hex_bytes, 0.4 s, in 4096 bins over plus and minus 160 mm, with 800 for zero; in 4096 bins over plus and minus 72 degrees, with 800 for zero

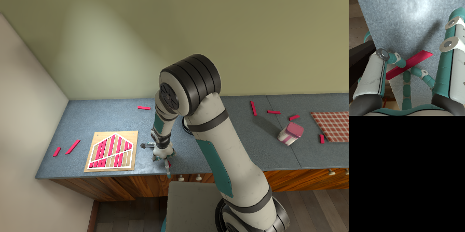R -54 866 354, 1 100 -1, 84 0 55, 17, tips 0 -17 133, 110 -36 132, 10 14 132, -10 14 132, -110 -35 132. Base. Camera 905, 0 81 59, 100 0 0

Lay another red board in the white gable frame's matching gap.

8067FF803800800800E5F80080080080080080080080080080080080080080080078FCA5800
